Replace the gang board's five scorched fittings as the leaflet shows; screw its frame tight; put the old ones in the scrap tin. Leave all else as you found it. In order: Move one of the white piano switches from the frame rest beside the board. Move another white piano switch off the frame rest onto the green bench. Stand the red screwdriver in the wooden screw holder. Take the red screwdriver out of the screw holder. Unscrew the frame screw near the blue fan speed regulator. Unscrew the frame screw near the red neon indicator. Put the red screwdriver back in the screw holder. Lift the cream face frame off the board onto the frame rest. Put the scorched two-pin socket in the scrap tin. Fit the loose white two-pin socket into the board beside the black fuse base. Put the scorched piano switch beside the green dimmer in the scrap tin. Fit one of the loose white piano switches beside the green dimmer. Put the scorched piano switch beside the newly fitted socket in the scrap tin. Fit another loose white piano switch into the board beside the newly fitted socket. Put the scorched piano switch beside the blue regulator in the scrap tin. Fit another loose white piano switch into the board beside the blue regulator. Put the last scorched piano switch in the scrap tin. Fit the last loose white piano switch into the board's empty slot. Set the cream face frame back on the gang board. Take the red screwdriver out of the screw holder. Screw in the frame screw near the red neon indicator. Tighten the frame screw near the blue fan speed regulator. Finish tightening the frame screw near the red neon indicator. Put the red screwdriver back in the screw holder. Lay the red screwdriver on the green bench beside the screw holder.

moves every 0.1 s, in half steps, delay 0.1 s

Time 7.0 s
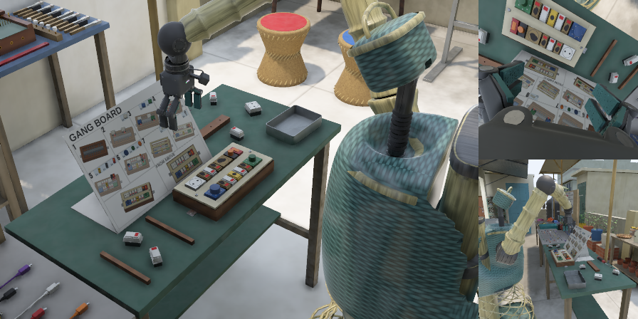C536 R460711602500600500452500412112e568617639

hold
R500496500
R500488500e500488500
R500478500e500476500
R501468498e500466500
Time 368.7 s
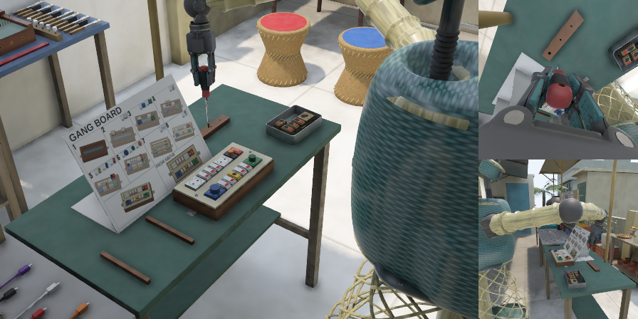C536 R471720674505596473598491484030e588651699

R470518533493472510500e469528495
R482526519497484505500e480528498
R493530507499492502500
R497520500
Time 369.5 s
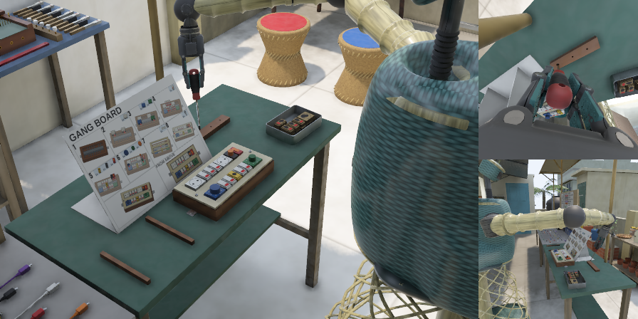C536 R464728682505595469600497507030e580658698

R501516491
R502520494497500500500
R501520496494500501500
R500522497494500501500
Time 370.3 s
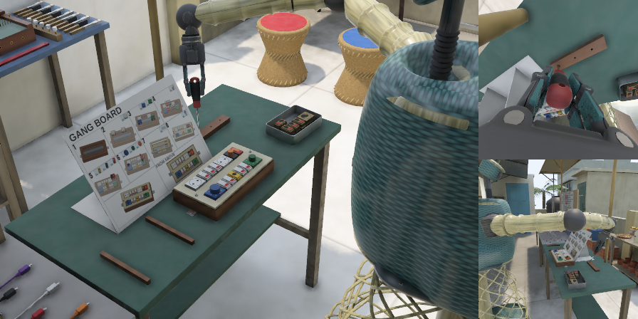C536 R464736682505593463600498507030e580662698

R499502502
hold
hold
hold
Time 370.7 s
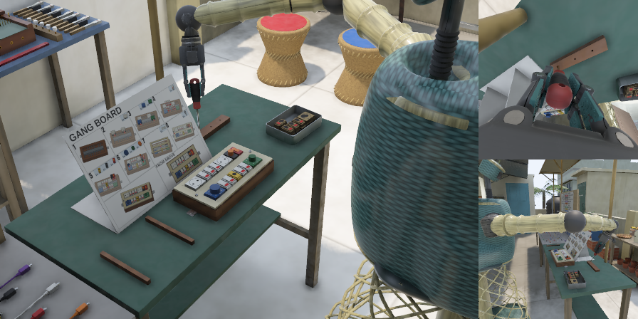C536 R464737683505591460600497507030e579664698

R501500498500500500525
hold
hold
hold
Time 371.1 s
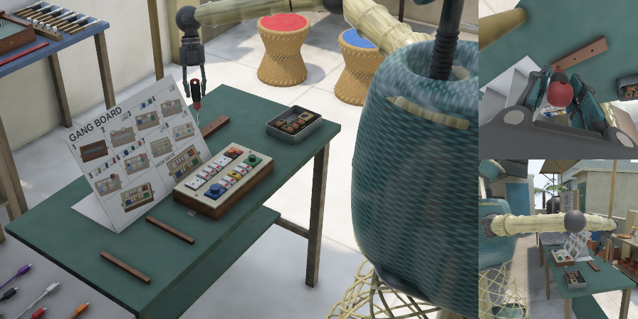C536 R464737683506591460600497507047e579664698

hold
hold
R498498499515500503500
R500498497530498506500e509476501
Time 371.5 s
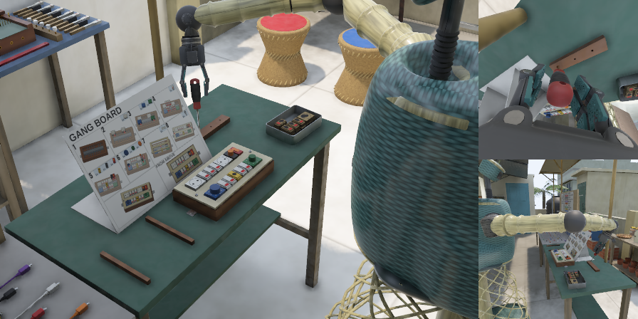C536 R464737683505592461600497507055e579664698

R501494496535498505500
R501496496535498505500
R500498497535498505500
R500498497535498505500
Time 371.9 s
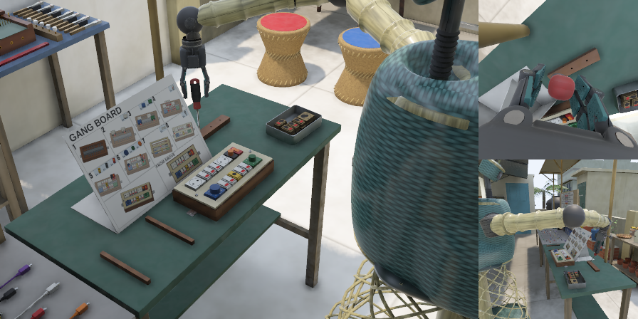C536 R464737683502599486600500508056e581657698

R500496497535498505500e499474494
R501496496535498505500
R500496497535498505500
R500496497534498504500
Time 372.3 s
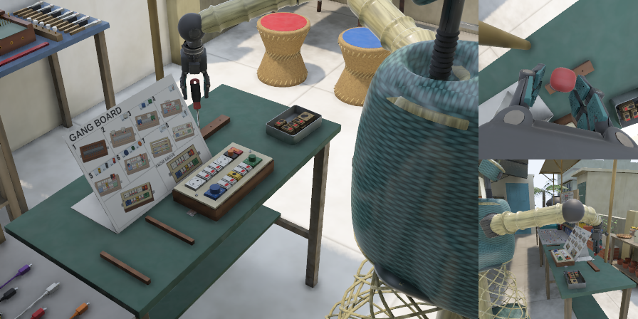C536 R464736682498599512600501510055e581651697

R501496496534498504500
R501496496535498505500
R500496497537498504500e479478485
R500496497535498503500
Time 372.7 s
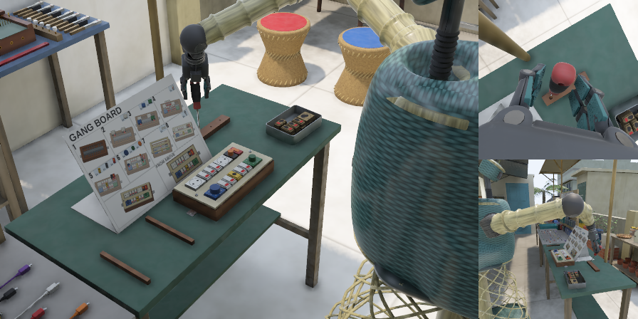C536 R464736682494592538599502512056e578644694

R501496498535498503500
R501496496537498504500
R501496496537498504500e466484479
R501496496532498503500
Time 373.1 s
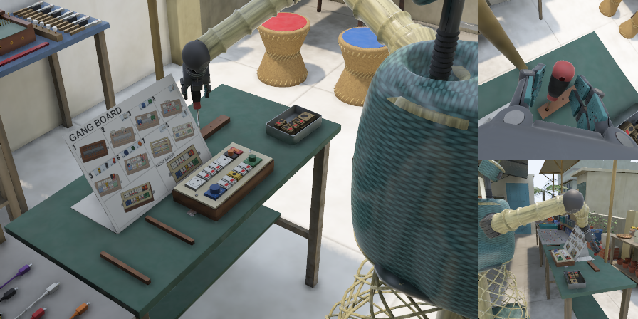C536 R464735682491579561599501514055e572640690

R501498498520500502500
hold
hold
R501500498500500500460
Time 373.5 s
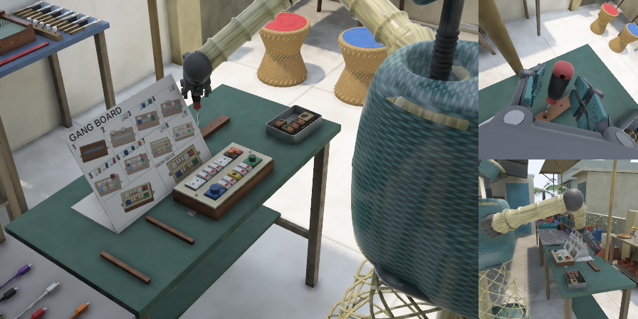C536 R464734681489571570599501514055e567638687

R500500497500500500460
R498498499500500500460
R500498500500500500460
R500500500500500500490
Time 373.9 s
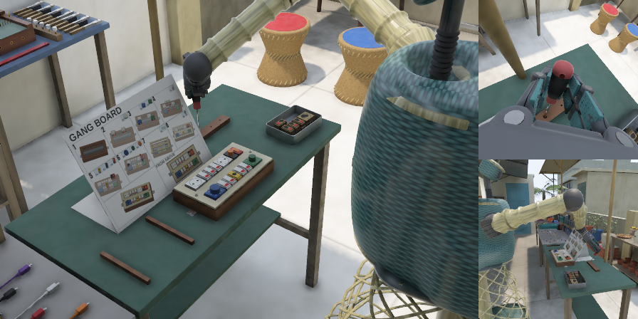C536 R464734681489571570599501514031e567638687

R500500500500500500490
R500500500500500500490
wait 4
R499480509
R497460518e515488503
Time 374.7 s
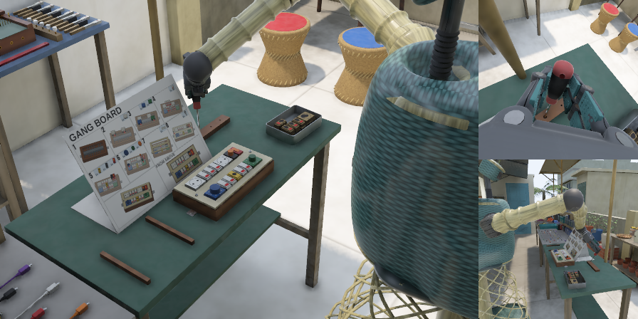C536 R464734681489571570599501514031e567638687

R498450520499504502500e521484505
R502452518498508506500e521484505
R510454514496522512500e523486506
R521460512493536520500e521494508
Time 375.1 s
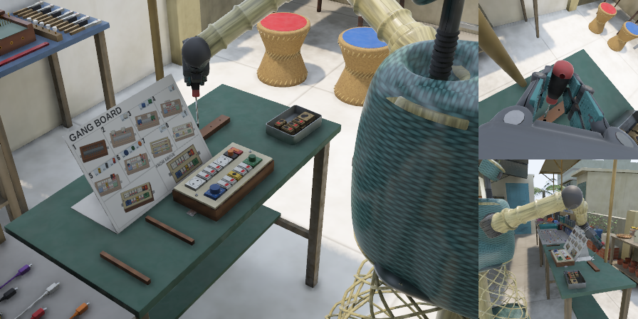C536 R465724686491572569599504510031e571634688

R529464508492548526500e519500508
R534466504492556529500e519500508
R535470503494560530500e514502508
R532470503496562529500e514502508
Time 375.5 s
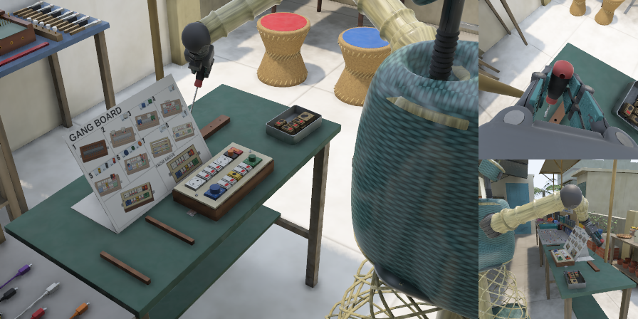C536 R471717688501575566593523472031e576634690

R532470503498562530500e511502505
R529470501499562529500e510498502
R523468499502562528500e501478491
R515466496503562527500e492456480
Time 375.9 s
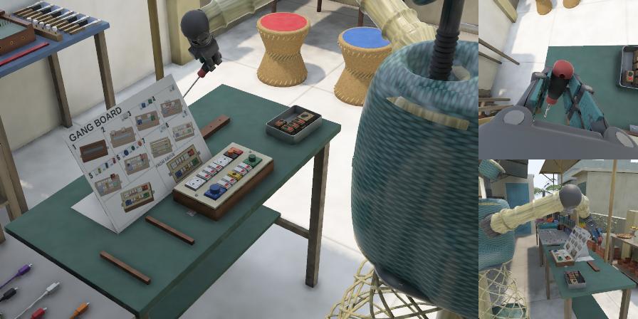C536 R478710688514578561563541434031e579634691

R507464493505562528500e485442470
R499462492506562529500e480450469
R492462490506562529500e477448464
R484462488508562527500e474458464
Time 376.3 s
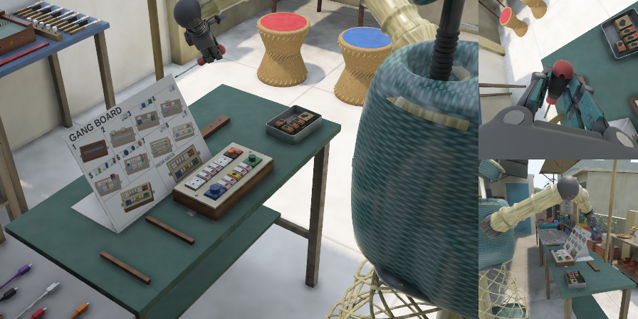C536 R479703687525579555517553417031e577624686

R473458486508562527500e467458460
R464458482508560527500e462456454
R455456481510560527500e458470458
R452456478509558526500
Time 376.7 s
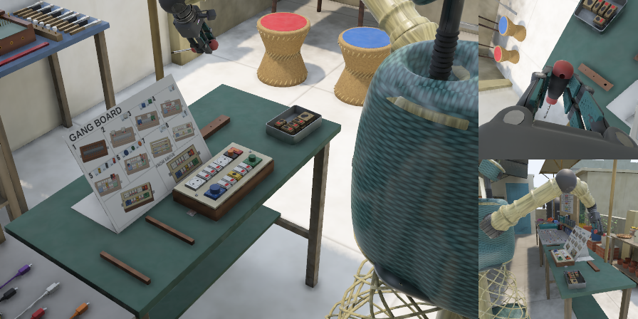C536 R472694684532582547467556424031e569614677

R446462479507556525500
R442466479510558524500e446476445
R441474476511560522500e441480441
R442482474509562521500e442500454
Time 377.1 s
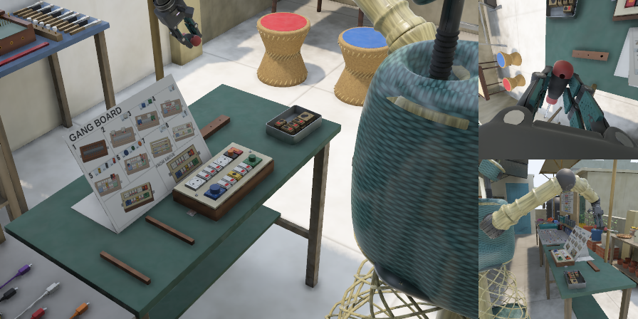C536 R461686680536586537429551451031e559611667

R446500479509564519500e444518465
R448514483510566517500e443528470
R451532483510566514500e444538472
R453544479509564511500e444544475
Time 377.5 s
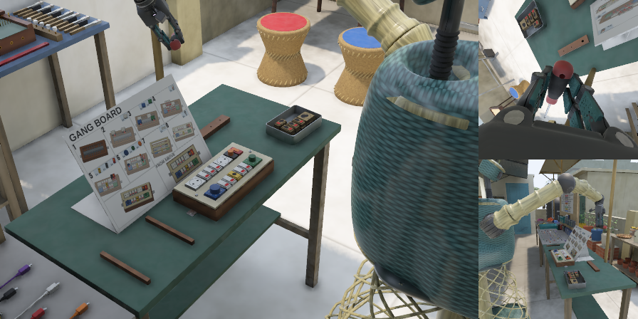C536 R449687675540589524409542496031e546613659

R458560483509564509500e448552480
R465574487508562506500e450558484
R471586489508556503500e456564489
R473590490509552501500e460568491
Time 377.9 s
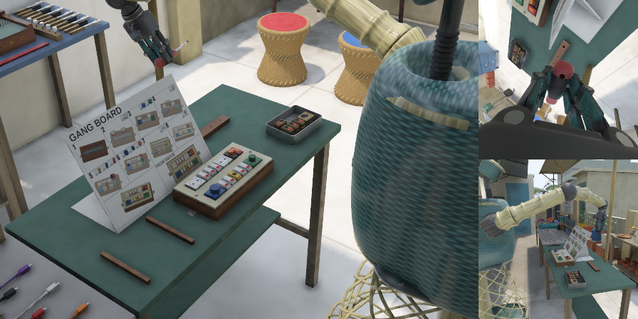C536 R440701672543590510416536541031e534625654

R475596490509550501500
R477602491508544503500
R481606496508534503500
R487606498508522506500e487560508
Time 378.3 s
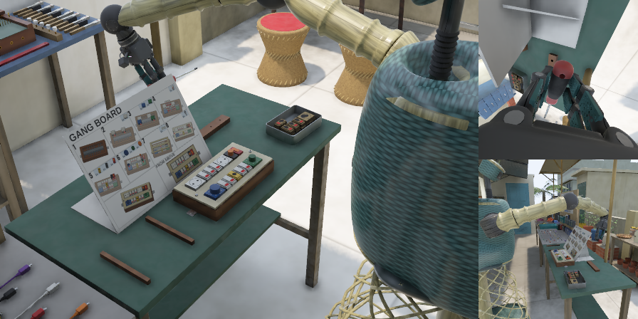C536 R434723670544590499435532569031e525640652

R497606505506502512500e505538521
R505604511506486516500e518518527
R508590513507478517500
R508578510507474515500
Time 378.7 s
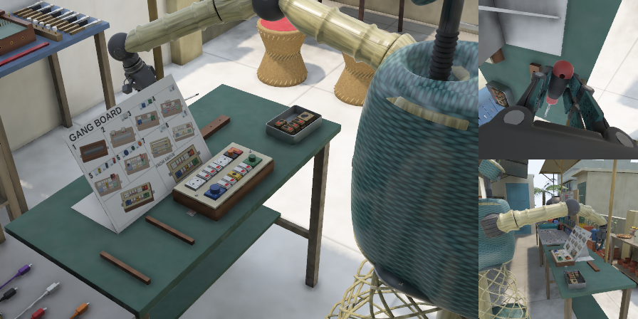C536 R434746672536593504433523570031e524649654

R505558506505480511500
R502542504503488507500
R502534504500494503500
R502534504e498526506
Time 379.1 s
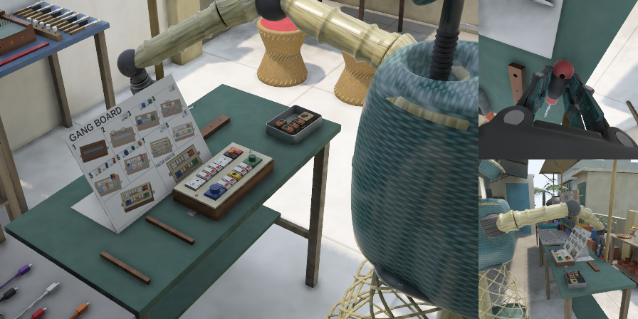C536 R435758673529595511423516562031e526651657

R500534503502498501500
R500532503
R500520500500500500500
hold
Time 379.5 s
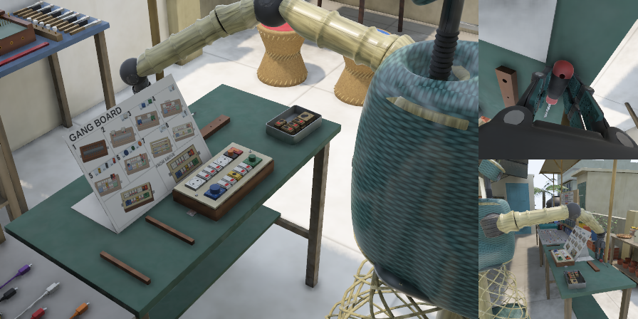C536 R435766674528595511422516561031e526655658

hold
R500498500500500500521
hold
hold
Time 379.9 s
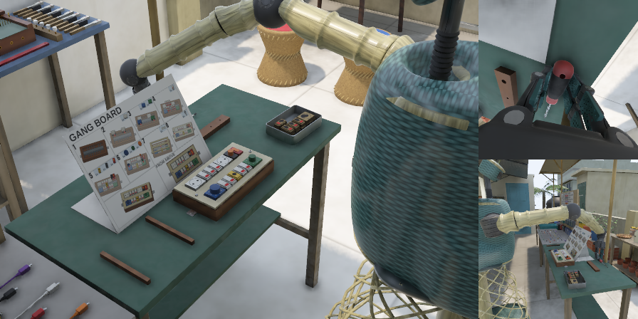C536 R435766674529595511423517561039e525656658

hold
hold
hold
R493474495
R486448492
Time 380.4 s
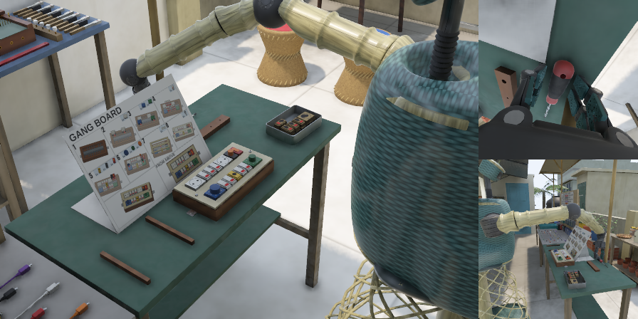C536 R435765674529595511423517561052e525656658

R481432492e500474493
R487432491
R490422493
R496412492
